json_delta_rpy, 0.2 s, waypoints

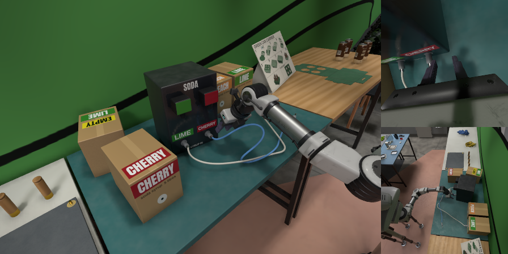R 767 335 77, 57 2 -82, -23 -96 -18, 38. Camera 309 875 559, 65 -53 -55, -67 -73 -9

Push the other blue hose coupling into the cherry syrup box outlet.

{"arm": {"position": {"x": -29.7, "y": -63.1, "z": -2.9}, "rotation": {"roll": -3.7, "pitch": 4.9, "yaw": -7.1}}}
